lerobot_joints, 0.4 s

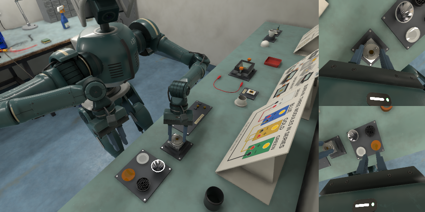R joints 123 75 -112 141 -95 84 72, 353 -271 158, 33 -4 -94, -13 -99 -1, 24. L joints 73 12 -77 95 -113 83 21, 452 -70 64, 16 -27 -95, -85 -53 0, 46. Torso joints 325. Base. Camera 714 -489 671, -48 58 -66, 79 62 -3
{"right_j1.pos": 123.2, "right_j2.pos": 75.3, "right_j3.pos": -111.7, "right_j4.pos": 140.9, "right_j5.pos": -95.4, "right_j6.pos": 84.0, "right_j7.pos": 72.5, "right_grip.pos": 22, "left_j1.pos": 72.5, "left_j2.pos": 11.7, "left_j3.pos": -76.8, "left_j4.pos": 94.6, "left_j5.pos": -113.1, "left_j6.pos": 83.4, "left_j7.pos": 20.9, "left_grip.pos": 42, "t1.pos": 325.1, "forward.pos": 0.0, "left.pos": 0.0, "turn_left.pos": 0.0}

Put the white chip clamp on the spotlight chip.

{"right_j1.pos": 123.2, "right_j2.pos": 75.3, "right_j3.pos": -111.7, "right_j4.pos": 140.9, "right_j5.pos": -95.4, "right_j6.pos": 84.0, "right_j7.pos": 72.5, "right_grip.pos": 22, "left_j1.pos": 72.5, "left_j2.pos": 11.7, "left_j3.pos": -76.8, "left_j4.pos": 94.6, "left_j5.pos": -113.1, "left_j6.pos": 83.4, "left_j7.pos": 20.9, "left_grip.pos": 56, "t1.pos": 325.1, "forward.pos": -0.2, "left.pos": -0.2, "turn_left.pos": 0.0}
